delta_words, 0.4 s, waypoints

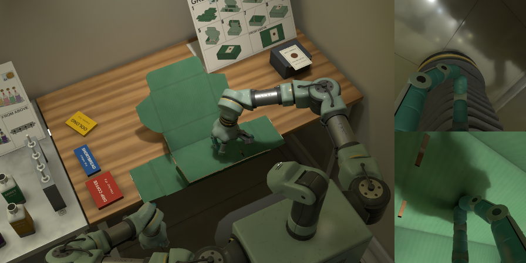R 22 1444 1002, -16 99 -6, -90 -17 -41, 72, tips 0 -117 122, 6 3 148, -7 4 148. L -199 1526 699, -1 99 15, -9 -15 98, 74, tips 0 117 122, 8 -4 147, -8 -4 146. Base. Camera 2262, -3 80 60, 100 4 0

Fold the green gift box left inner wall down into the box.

R down 11 near 1 tipaway 0 open 2t500500500i499505502m501502500 L left 7 up 44 away 21 tipaway 1 close 1t500499500i500500500m501500501 B500500500
